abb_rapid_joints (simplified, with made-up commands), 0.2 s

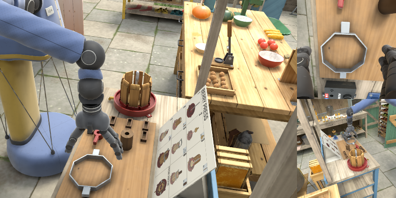R joints -9 112 -9 95 -68 18 98, 568 -829 951, 4 -3 -100, 100 3 4, 152, tips 0 -92 177, 15 91 178, -15 90 178. Torso joints 627. Base. Camera 729 -1518 1689, 1 82 -58, 99 6 10
MoveAbsJ [-9.0,112.4,-8.7,94.7,-67.7,18.4,97.7], v10, fine, tool0;
g_MoveTo 152.3;
Set_thumb [0.0,-92.4,176.7];
Set_index [15.2,90.5,178.1];
Set_middle [-15.2,90.4,177.9];
Set_torso [626.5];
Set_base [0.0,0.0,0.0];

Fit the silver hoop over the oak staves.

MoveAbsJ [-13.6,112.6,-7.3,90.0,-67.6,21.1,94.2], v200, fine, tool0;
Set_thumb [0.0,-92.5,176.4];
Set_index [15.2,90.8,177.7];
Set_middle [-15.2,90.8,177.8];
